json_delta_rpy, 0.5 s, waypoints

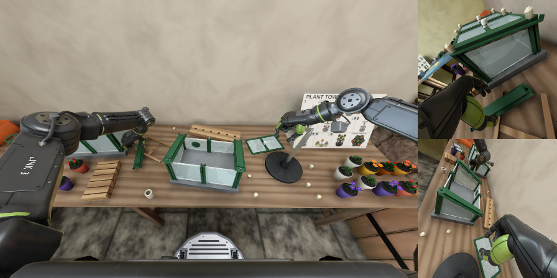R 471 -298 234, 0 1 -100, 53 84 1, 15, tips 15 25 124, 15 67 126, 6 44 74, -10 40 66, -21 39 59. L 557 382 65, 1 3 -100, 16 -99 -3, 52, tips 15 -13 124, 24 -80 126, 6 -80 125, -10 -41 66, -21 -39 59. Base. Head 0 49. Camera 102 -1 648, 66 0 -75, 0 -100 0

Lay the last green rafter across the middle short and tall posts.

{"right": {"grip": 0.15, "thumb": {"thumb_x": -0.1, "thumb_y": 0.7, "thumb_z": 0.6}, "index": {"index_x": -0.2, "index_y": 0.4, "index_z": 0.0}, "middle": {"middle_x": -0.1, "middle_y": -0.3, "middle_z": -0.2}, "little": {"little_x": 0.3, "little_y": 0.0, "little_z": 0.1}}, "left": {"position": {"x": -0.5, "y": 0.0, "z": -45.2}, "rotation": {"roll": -0.5, "pitch": 0.1, "yaw": 0.0}, "thumb": {"thumb_x": 0.0, "thumb_y": 0.5, "thumb_z": 0.0}, "index": {"index_x": 0.0, "index_y": 0.1, "index_z": 0.0}, "middle": {"middle_x": -0.1, "middle_y": -0.6, "middle_z": 0.0}, "ring": {"ring_x": 0.0, "ring_y": 0.0, "ring_z": 0.1}, "little": {"little_x": -0.6, "little_y": 0.0, "little_z": 0.2}}}
